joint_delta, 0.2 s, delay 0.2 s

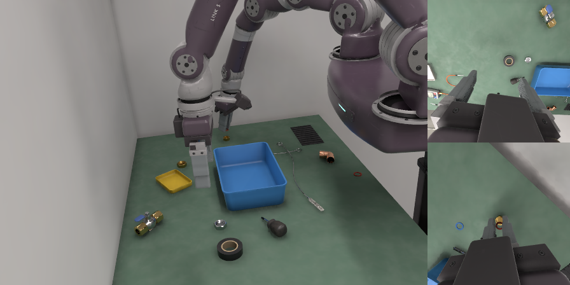R joints 45 71 21 61 17 13 -29, 437 -543 855, 22 -13 -97, -53 -85 -1, 18. L joints -5 27 21 101 0 31 5, 442 154 1071, 0 0 -100, 0 -100 0, 94. Torso joints 866. Base. Camera 349 881 1476, 8 -90 -43, -99 -5 -10

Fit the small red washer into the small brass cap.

R501549490458497504489498 B500500500
